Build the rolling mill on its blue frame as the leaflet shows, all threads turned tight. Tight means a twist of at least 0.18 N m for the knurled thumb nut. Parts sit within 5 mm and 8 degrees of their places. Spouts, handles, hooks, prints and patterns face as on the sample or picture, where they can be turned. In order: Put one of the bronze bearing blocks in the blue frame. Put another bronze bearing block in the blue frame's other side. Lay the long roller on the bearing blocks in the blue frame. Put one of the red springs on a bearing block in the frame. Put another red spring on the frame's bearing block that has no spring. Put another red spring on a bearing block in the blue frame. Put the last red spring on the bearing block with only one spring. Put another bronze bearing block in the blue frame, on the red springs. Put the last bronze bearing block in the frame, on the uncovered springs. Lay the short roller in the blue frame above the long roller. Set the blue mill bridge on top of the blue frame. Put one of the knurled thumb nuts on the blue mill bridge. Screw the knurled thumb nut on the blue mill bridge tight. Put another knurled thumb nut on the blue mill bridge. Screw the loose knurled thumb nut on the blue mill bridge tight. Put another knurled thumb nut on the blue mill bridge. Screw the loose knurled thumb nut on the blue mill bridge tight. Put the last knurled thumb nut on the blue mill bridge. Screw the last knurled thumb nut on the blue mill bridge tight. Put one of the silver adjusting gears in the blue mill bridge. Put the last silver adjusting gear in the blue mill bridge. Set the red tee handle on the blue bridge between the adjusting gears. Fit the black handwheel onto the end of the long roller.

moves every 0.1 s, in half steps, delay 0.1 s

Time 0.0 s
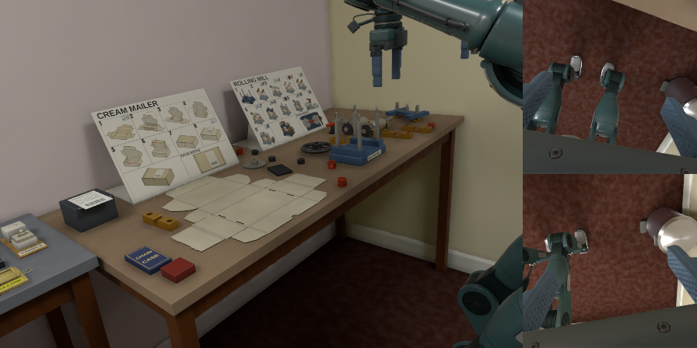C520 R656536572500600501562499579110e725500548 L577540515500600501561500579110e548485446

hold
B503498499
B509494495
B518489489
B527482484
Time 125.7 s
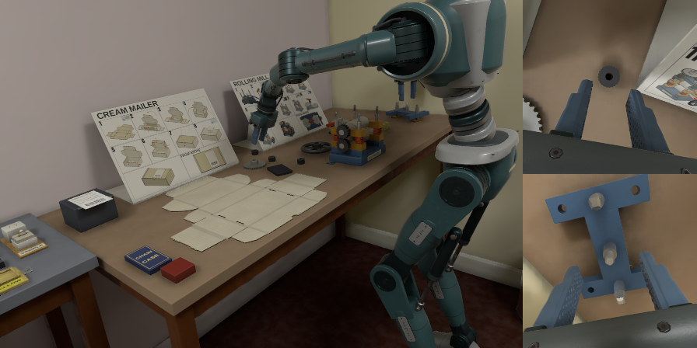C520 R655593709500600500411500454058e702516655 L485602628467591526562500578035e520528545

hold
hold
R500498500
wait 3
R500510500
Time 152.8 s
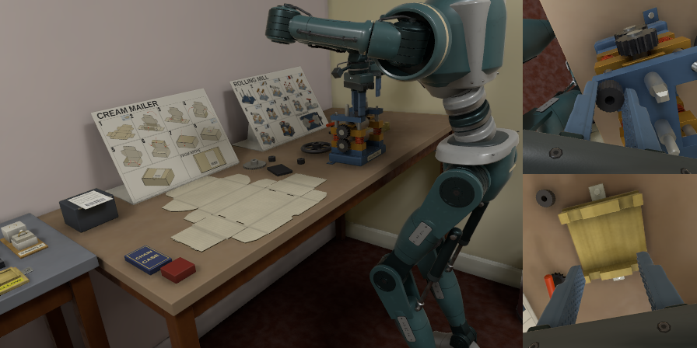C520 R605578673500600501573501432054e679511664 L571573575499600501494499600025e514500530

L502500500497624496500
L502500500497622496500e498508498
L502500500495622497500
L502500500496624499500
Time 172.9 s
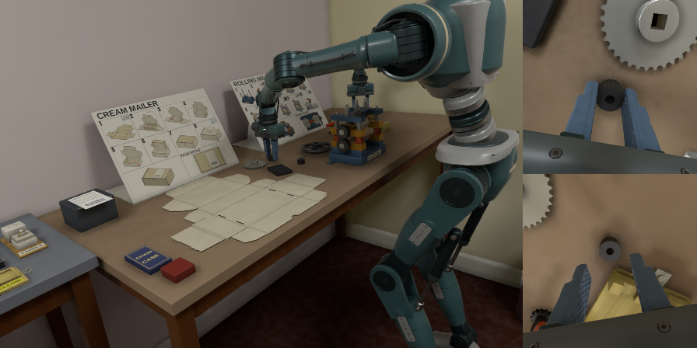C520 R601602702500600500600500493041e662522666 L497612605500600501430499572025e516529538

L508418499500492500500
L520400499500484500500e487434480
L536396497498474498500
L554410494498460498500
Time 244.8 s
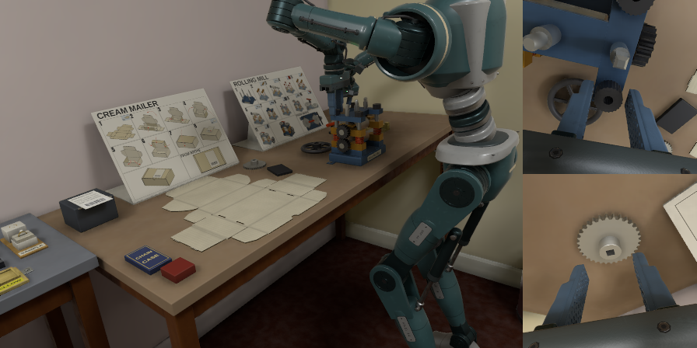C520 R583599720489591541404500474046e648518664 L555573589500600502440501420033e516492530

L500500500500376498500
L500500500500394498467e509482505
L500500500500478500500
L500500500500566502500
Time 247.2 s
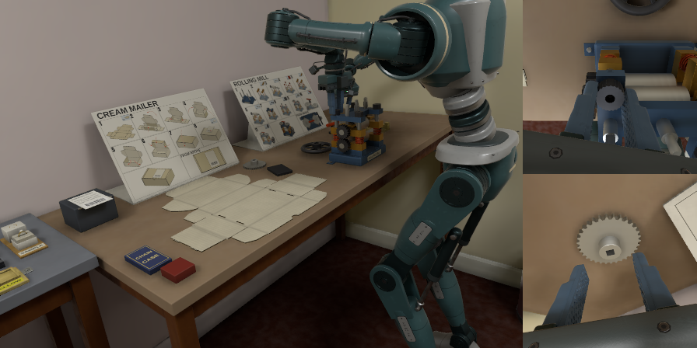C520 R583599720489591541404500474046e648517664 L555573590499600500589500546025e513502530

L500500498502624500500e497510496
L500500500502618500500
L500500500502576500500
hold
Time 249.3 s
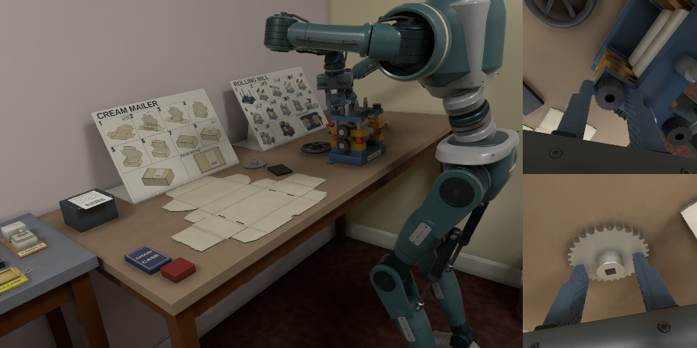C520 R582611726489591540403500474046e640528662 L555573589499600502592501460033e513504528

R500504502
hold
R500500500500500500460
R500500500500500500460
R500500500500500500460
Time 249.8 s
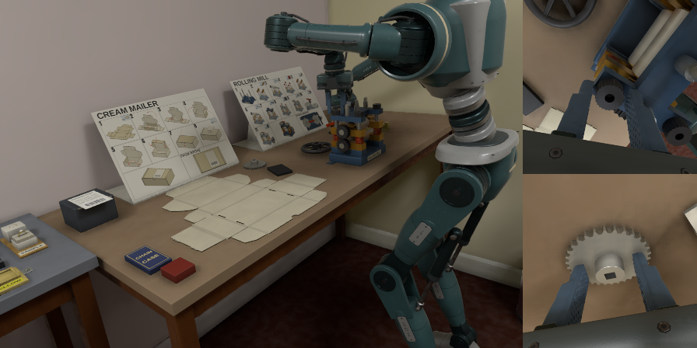C520 R582612726489591541403500474040e640529661 L555573589499600502592501460033e513504528

R500500500500500500464
hold
hold
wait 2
R500486500 L500486500
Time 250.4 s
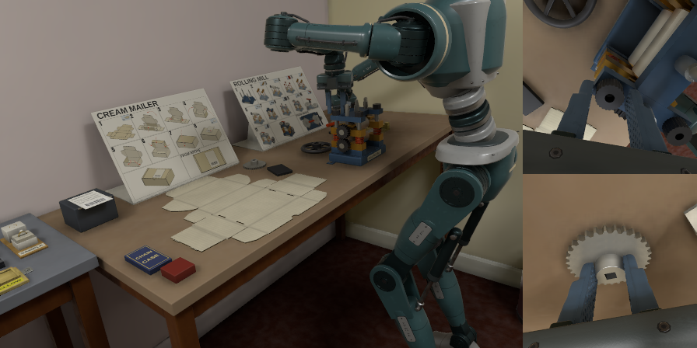C520 R582612726489591541403500475028e640529661 L555573589499600502592501460033e513504528

R501470496 L500470500
R504442487 L496446499500498500500
R508418471502498500500e543430516 L488434498500494500513e504464485
R508402458502496502500e551418515 L470448500500482500500
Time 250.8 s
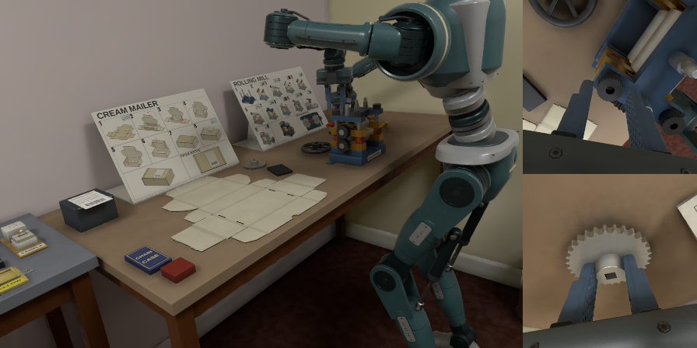C520 R582607724490591540403500474028e643524663 L555567590499600502592501460033e513502527

R511400448500494500500 L452476503500470500500
R509404440500490500500e564448507 L442504504498462500500
R507406436500484500500e565462503 L440522503498460500500
R504410431500478500500 L438530503500460500500
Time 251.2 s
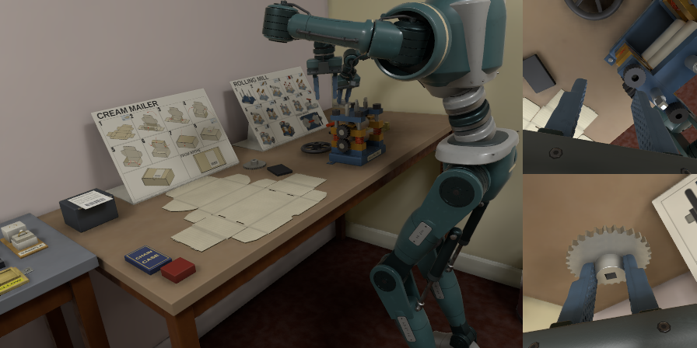C520 R584587714487591541405500470028e655509665 L546561590499600501598501479046e512498523

R503416425500472500500 L438532505500462500500
R499428421500466500500 L438532505500462500500
R497444424500462500500 L438532505500462500500
R495458426500462500500 L438530505500462500500
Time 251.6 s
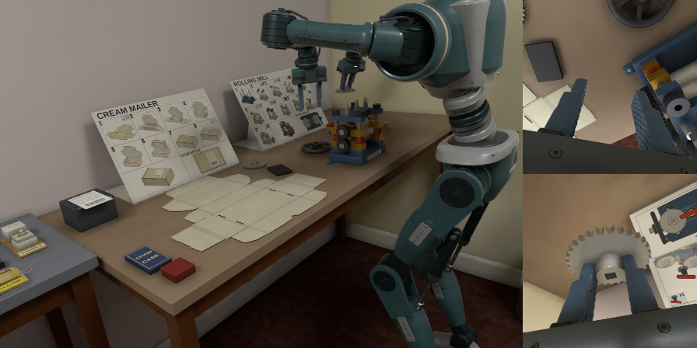C520 R584569696478591537414500449028e669502664 L531568591500600501599500511046e510504519

R494468430500462500500 L438532505500462500500
R492478434500462500500 L438532505500460502500
R491484439500460500500e516492496 L438532505500460502500e498510502
R491486441500460500500 L438532505500462500500
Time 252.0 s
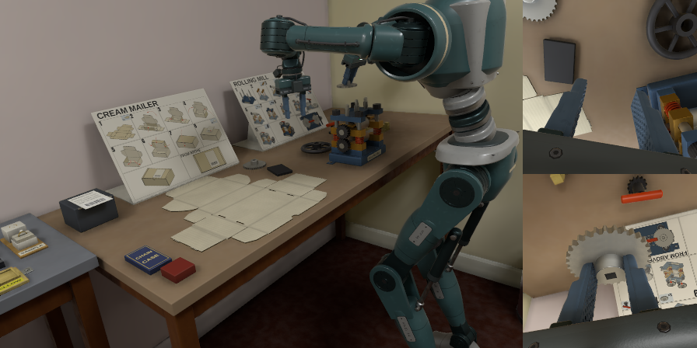C520 R583563682469591529432501427028e674501663 L518575592500600500592500540046e510507519

R493486438500462500500 L438530507500462500500
R493486438500462502500 L438532505500460500500
R493488438500462500500 L440532505500462502500
R495488438500462500500 L440532505500462502500
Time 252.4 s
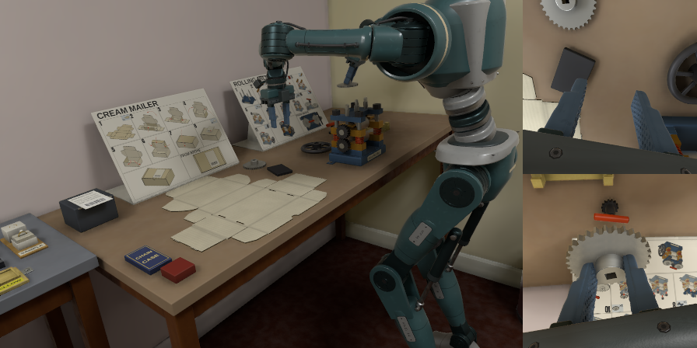C520 R582561671463590521452501412028e676500663 L506581594500600500579500562046e510510520

R495486438500462500500 L438530507500462500500
R495486438500462500500 L436532505500460500500
R493486438500462500500e494492499 L440532505500462500500
R495488438498462500500e494492499 L444540504500464500500
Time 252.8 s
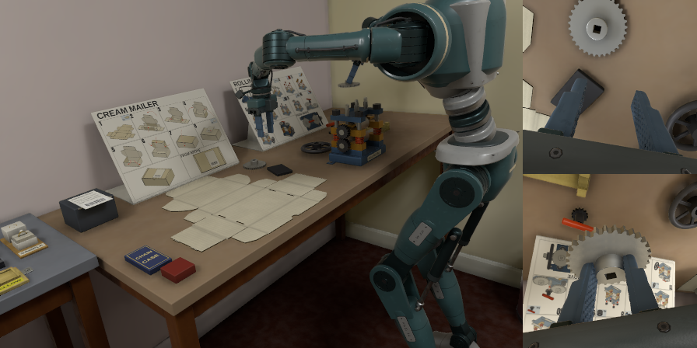C520 R580559656459591509482501402028e676500663 L491589595500600500555500584046e510516525

R495488438498462500500e496494501 L450548505500470502500
R495488440500462502500e490494499 L468544503500480502500
R497488438500462502500 L488534502
R497486438500462500500 L498518500
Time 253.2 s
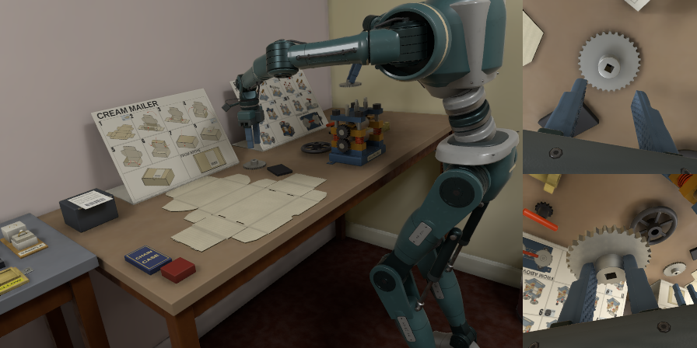C520 R579557645458591498507501400028e675499663 L483597596500600500539500592046e512521530

R497486438500462500500
R495486440500462500500
R497488440500462500500
R499488437500462500500
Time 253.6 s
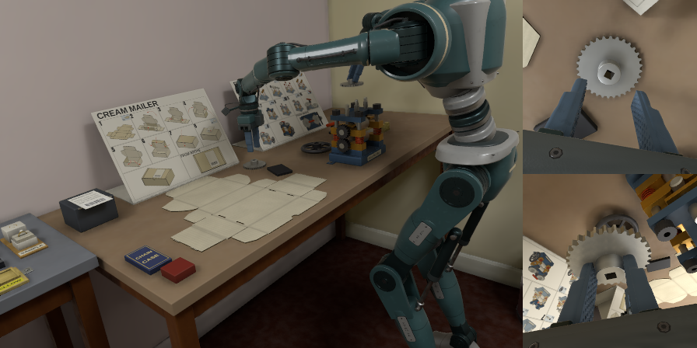C520 R578554630461591485538501408028e669498663 L482599596500600500538500592046e512523530

R499486439500462500500 L500500500
R497486440498462502500
R498488442498464502500e467490497
R499490452500470500500
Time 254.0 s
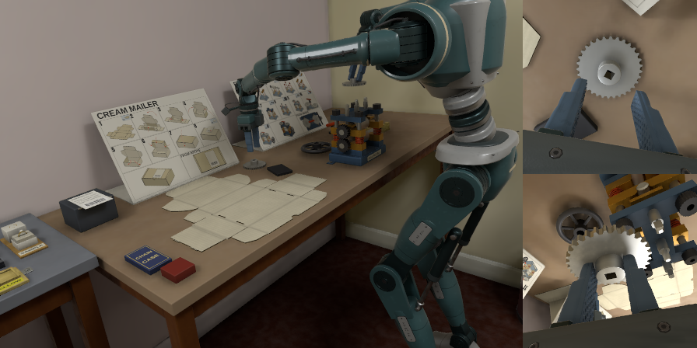C520 R578552618466591476560501420028e664497663 L482599596500600500539500592046e512523530

R499490466500478500500
R499494482
R499496494498496500500
hold
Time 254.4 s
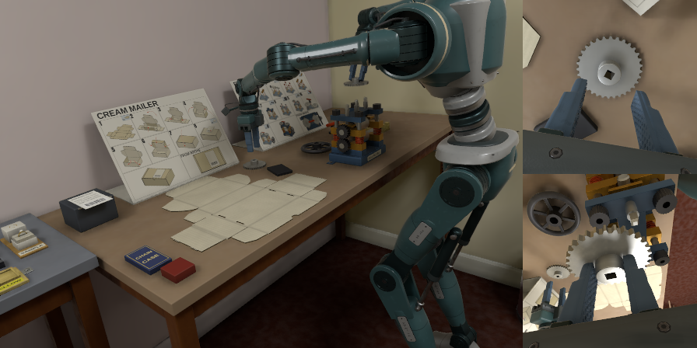C520 R577551610470591470572501431028e659495663 L482600596500600500539500592046e512523530

hold
R509502495
R518508485
R529518476
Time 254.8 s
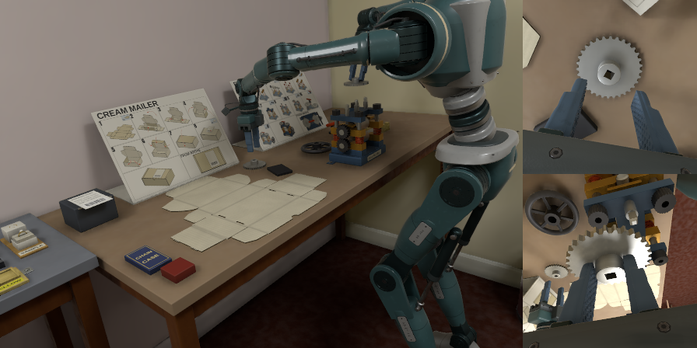C520 R578552609471591470573501432028e660496663 L482600596500600500539500592046e512523530

R532526471502502500500
R525534478
R513536490500500500500
R506534497
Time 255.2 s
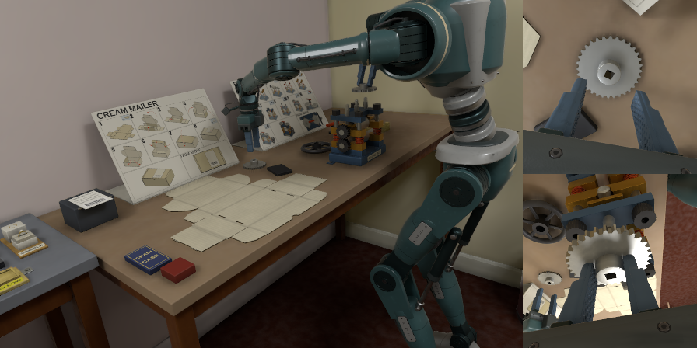C520 R583557605470591471572502431028e660497663 L482599596500600500539500592046e512523530

R502524500
R502520500
R500518500e498500500
R500516500
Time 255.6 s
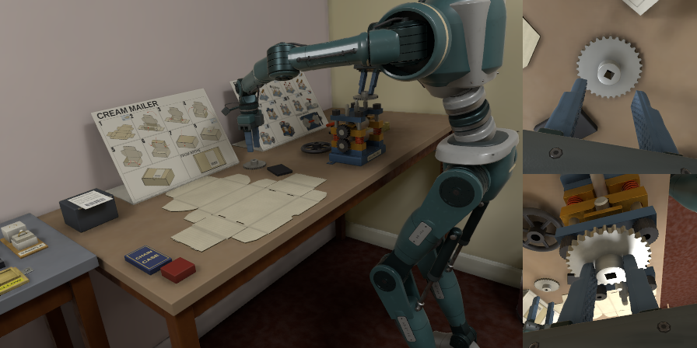C520 R584563604470591471573501431028e660500664 L482599596500600500539500592046e512523530

R500510500
hold
hold
hold
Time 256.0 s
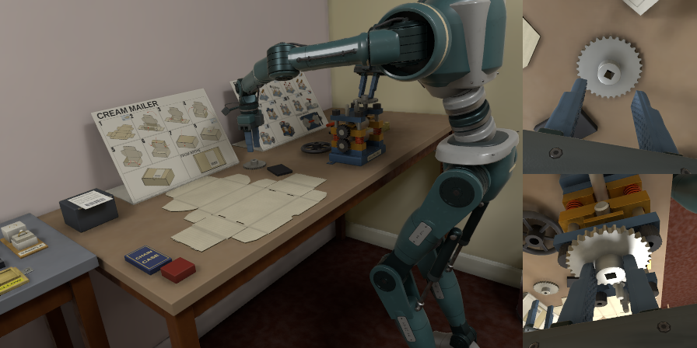C520 R584566604470591471572502431028e659500664 L482599596500600500539500592046e512523530

R502502500500500500513
hold
R500500500
hold
hold
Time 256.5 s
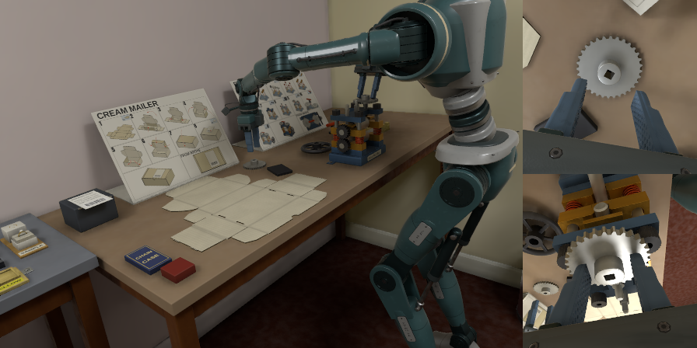C520 R584566604470591471572502431041e659500664 L482599596500600500539500592046e512523530

hold
L498512500
L494528501
L494546501
L496554501
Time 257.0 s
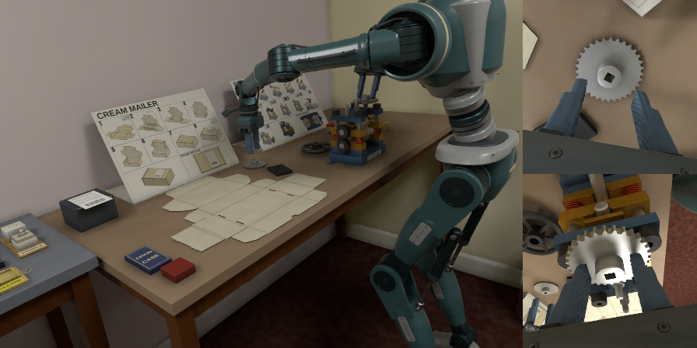C520 R584566604470591471572502431041e659500664 L481603596500600500538500592046e513526532

L498550500
L500534498
L500516500
hold
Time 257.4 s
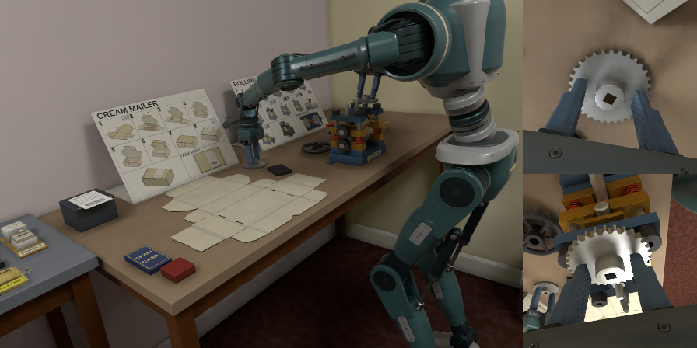C520 R584566604470591471572502431041e659500664 L481613596500600500539500592046e515531534

hold
L500500500500498500460
L500500500500498500460
L500500500500500500460
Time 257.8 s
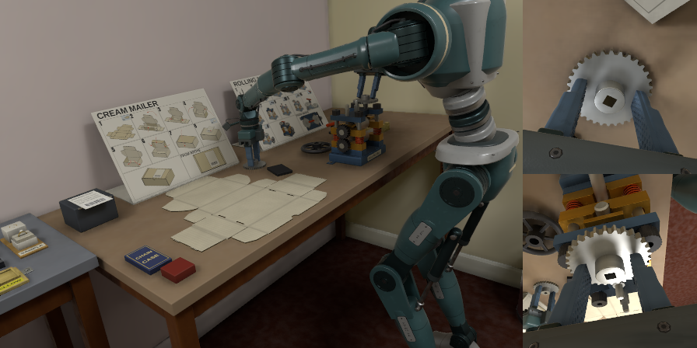C520 R584566604470591471572502431041e659500664 L481613596500600500538500593039e515531534

L500500500500500500465
hold
hold
hold
hold
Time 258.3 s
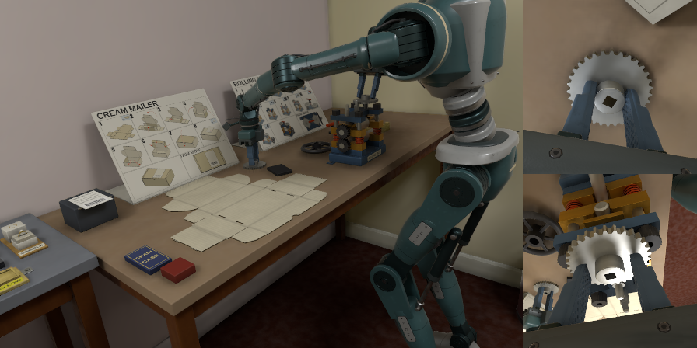C520 R584566604470591471572502431041e659500664 L481613596500600500538500593028e515531534

R505488503 L500486500
R510472511 L500470500
R515450522 L504438501
R519440536502500498491 L512414500
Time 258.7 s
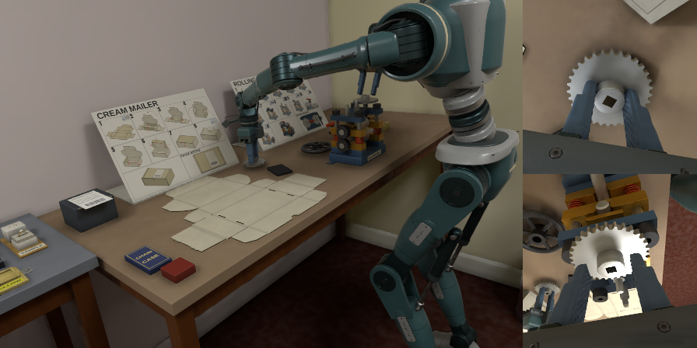C520 R585562606470591471572501431041e661499664 L481609595500600500538500593028e514529533

R507460560505502493500 L526398496500502500500
R491494580509504491500e510500499 L543400492500502500500e484432460
R478526596510506488500e492504501 L563408491500502500500
R472544599510506486500 L577420487
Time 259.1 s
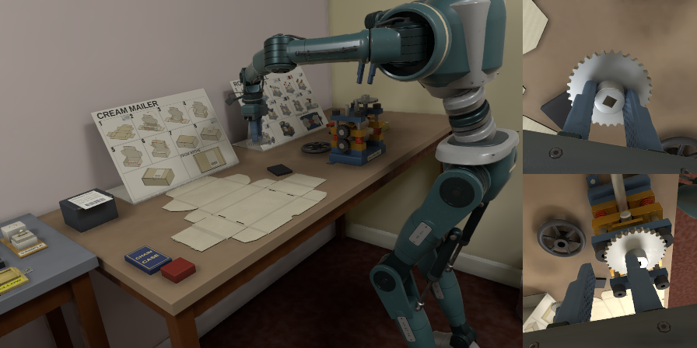C520 R585557623475594476571501429032e668498663 L490586594499600500539500592028e510514524

R468552600512506486500 L589432485500502498500
R466554600512508488500 L595442484500504498500
R466554600512508488500 L603450485
R468554600512506486500 L605456485500502500500
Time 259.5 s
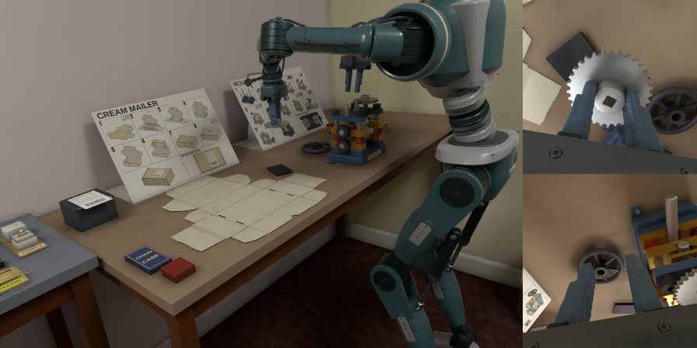C520 R578568644484597484567499426032e660502664 L510574591499600500541500591028e509506517

R468554600514506486500e441512497 L607460484500504500500
R466554598514506488500e439514495 L607462482500504498500e506470497
R466554600514506488500e436522491 L609462482e507470507
R468554598512508488500e432530490 L607462484500502498500e510468515
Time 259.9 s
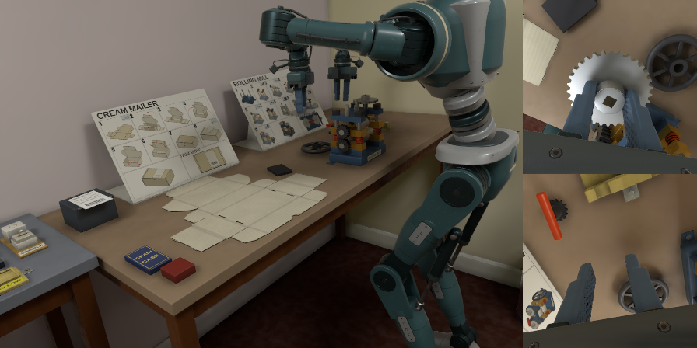C520 R571580665493600493564499423032e647506663 L532566587499600501543500590028e510500516

R470558585511506490500 L607462484500504498500e513468522
R476560568509504493500 L605462485500504500500
R486552542507502495500 L601464485500504500500
R492536517 L589468487
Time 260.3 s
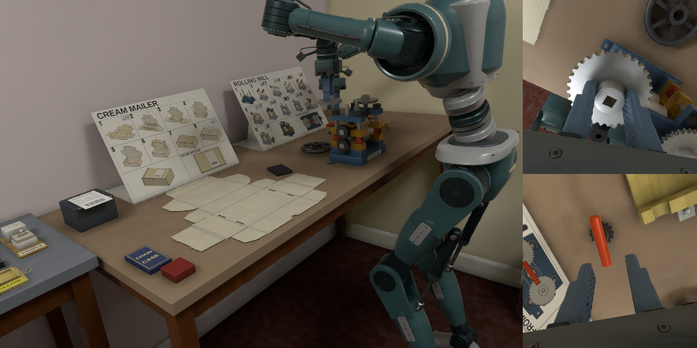C520 R567590679500600499561499421032e637512661 L551559584499600501545500589028e513494520

R497520505 L563476491
L540484494500502498500
L518492497
R500500498
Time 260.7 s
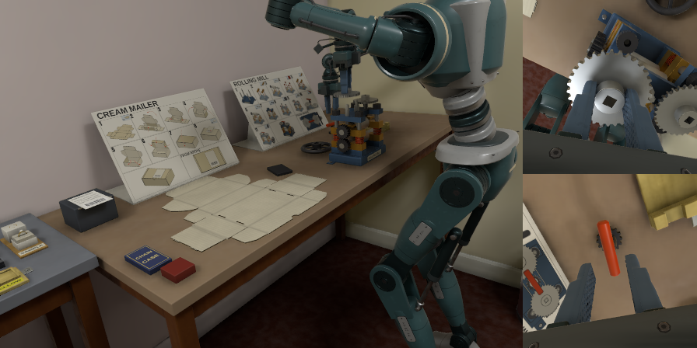C520 R566594680500600500561500421032e634515660 L564555582500600501546500589028e516490525

hold
hold
L500508502
L498518502
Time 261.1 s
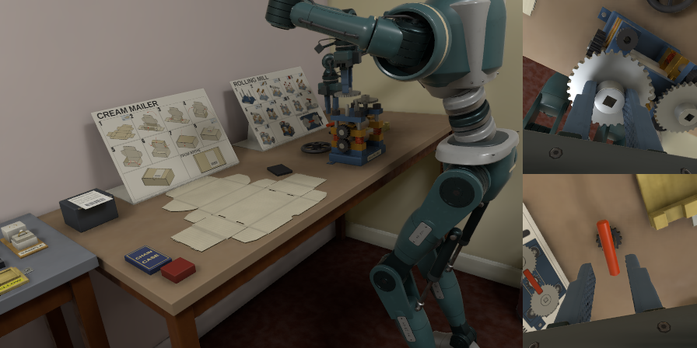C520 R566594680500600500561500421032e634515660 L564555582500600501546499589028e516490525

L498528502
L498532500e497510505
L498530500e499508504
L500522500
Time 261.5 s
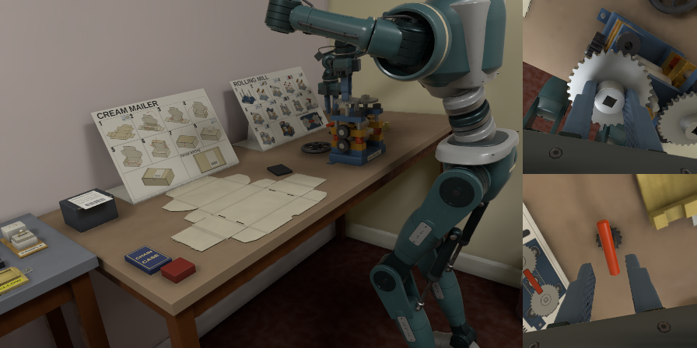C520 R566594680500600500561500421032e634515660 L563563583500600501546499589028e515493527

L500518500
L500516500
L500512500
L502508500
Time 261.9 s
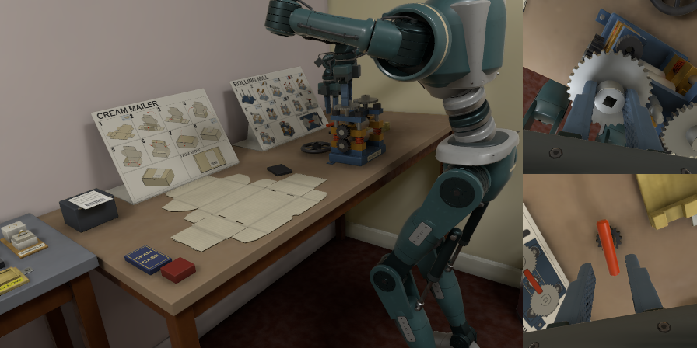C520 R566594680500600500561500421032e634515660 L563567583500600501546499589028e515495528

hold
hold
L500500500
L500500500500500500514
hold
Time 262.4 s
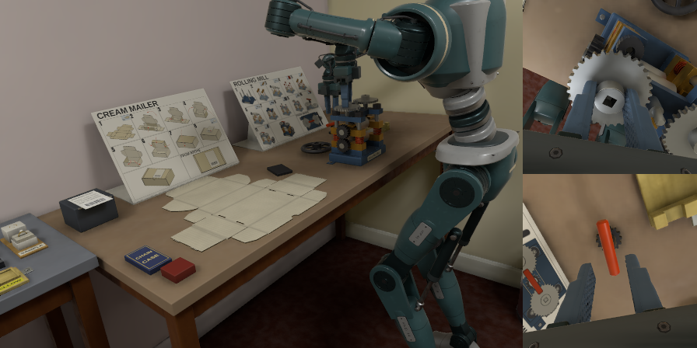C520 R566594680500600500561500421032e634515660 L563567583500600501546500589028e515495528

hold
hold
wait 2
R500512502500502500500
R500526502
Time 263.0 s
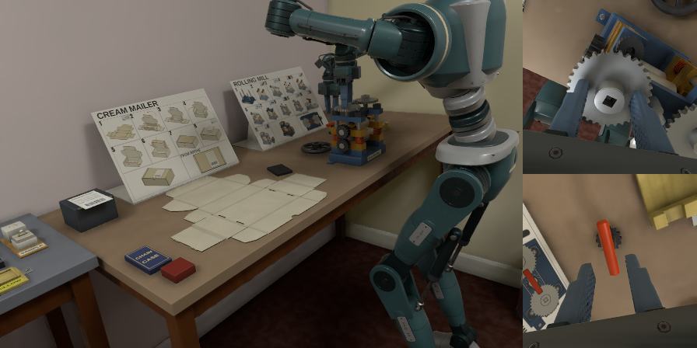C520 R566594680500600500561500421032e634516660 L563567583500600501546500589042e515495528

R500542502
R500552502
R500546500
R500532500
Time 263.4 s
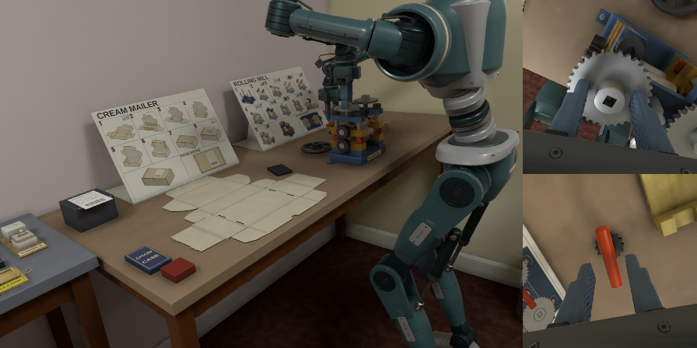C520 R566603680500600500560500420032e632521659 L563567583500600501546500589042e515495528

R500516500502500500500
hold
hold
R498498500500500500468
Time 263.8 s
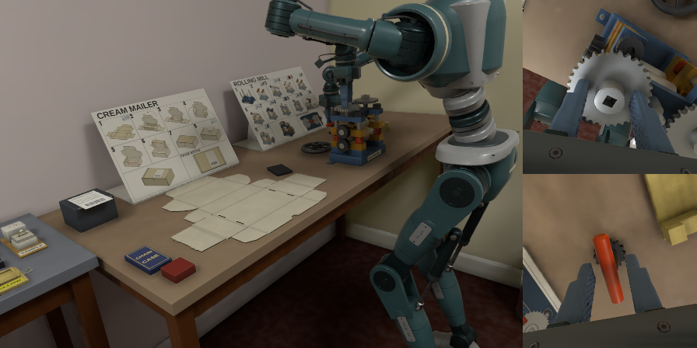C520 R566606680500600501560500420032e632522659 L563567583500600501546500589042e515495528

hold
hold
hold
hold
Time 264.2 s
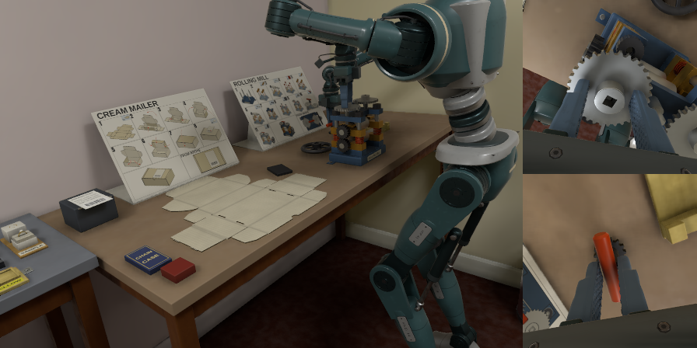C520 R566606680500600501560500420016e632522659 L563567583500600501546500589042e515495528

hold
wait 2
R500488500 L500488500
R502472500 L500472500
R501446494 L497446496
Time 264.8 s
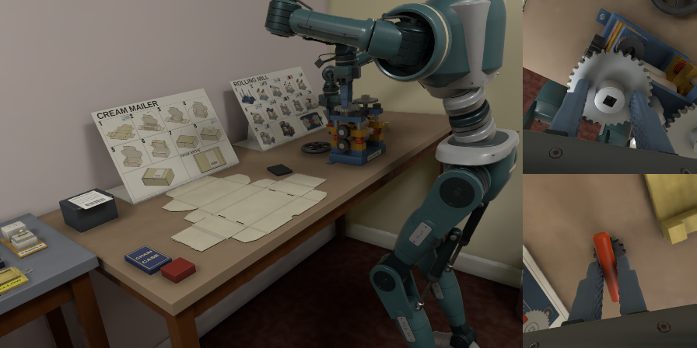C520 R566606680500600500560500420015e632522659 L563566583500600500546500589042e515495528

R501428482 L492430489
R502420459500498500500e523442507 L475436467
R505424435500496500500 L455454444
R508432418500494498500 L440478424e482506391
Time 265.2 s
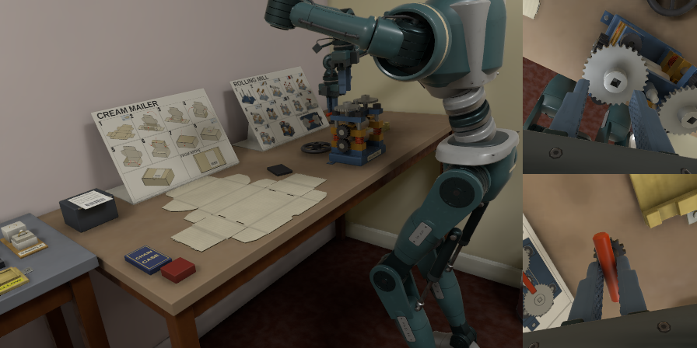C520 R567590674500600501561501421015e637510661 L559552578500600501546500589042e513490516

R507440412500494498500 L435498416e487518381
R507444410498494500500 L433508415
R509444408498494500500 L433508415500500500500
R509444408500494500500 L433510413
